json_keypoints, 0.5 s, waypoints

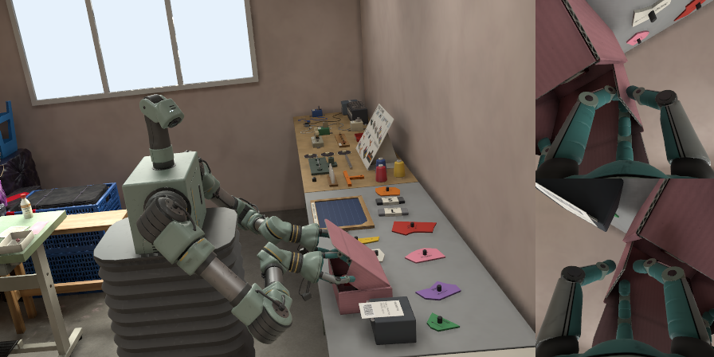R 528 -48 124, 95 -5 -32, 5 100 0, 30, tips 0 -23 146, 20 11 146, -20 11 147. L 538 167 124, 95 1 -31, -1 100 -1, 1, tips 0 11 145, 5 -4 143, -7 -4 144. Base. Camera 362 -1460 934, -3 95 -32, 99 -1 -11
{"right": {"points": [414.5, -41.9, 162.0, 526.9, -72.7, 124.1, 529.5, -23.2, 124.1], "thumb": [0.0, -23.5, 146.4], "index": [19.5, 11.1, 146.3], "middle": [-19.5, 11.0, 146.7]}, "left": {"points": [424.1, 165.5, 160.4, 538.2, 176.9, 123.6, 538.5, 156.2, 123.8], "thumb": [0.0, 10.9, 144.8], "index": [5.2, -3.8, 143.5], "middle": [-6.6, -4.2, 143.9]}, "base": [0.0, 0.0, 0.000]}

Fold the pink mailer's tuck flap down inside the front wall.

{"right": {"points": [363.6, -88.4, 185.3, 475.9, -119.2, 147.4, 478.6, -69.8, 147.4], "thumb": [0.0, -23.4, 146.4], "index": [19.5, 11.4, 146.8], "middle": [-19.5, 11.0, 146.8]}, "left": {"points": [425.5, 166.7, 158.2, 539.4, 178.5, 120.8, 539.7, 158.5, 120.8], "thumb": [0.0, 4.8, 141.7], "index": [0.1, -0.3, 139.7], "middle": [0.5, 0.5, 139.6]}, "base": [0.1, 0.1, 0.000]}
